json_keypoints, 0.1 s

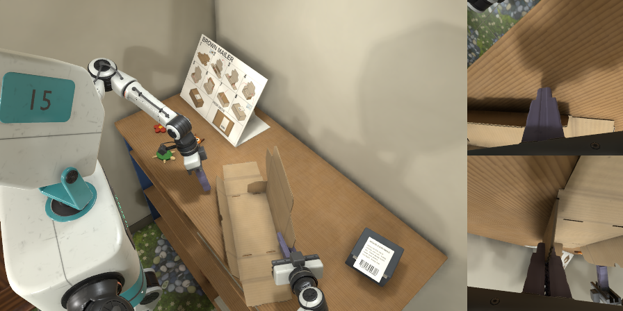R 540 -150 54, 30 85 -43, -94 34 2, 3. L 427 151 31, 15 -30 -94, 33 91 -24, 0. Base. Camera 180 -496 979, 32 58 -75, 87 -49 0
{"right": {"points": [504.1, -252.4, 105.6, 550.7, -154.0, 53.9, 529.4, -146.3, 54.4]}, "left": {"points": [408.9, 187.2, 144.3, 430.2, 160.2, 28.9, 423.6, 142.0, 33.7]}, "base": [0.0, 0.0, 0.000]}

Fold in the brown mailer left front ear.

{"right": {"points": [504.1, -252.5, 100.3, 549.7, -153.8, 48.4, 529.6, -146.6, 48.8]}, "left": {"points": [434.3, 191.4, 144.4, 455.5, 164.5, 28.9, 448.9, 146.2, 33.7]}}
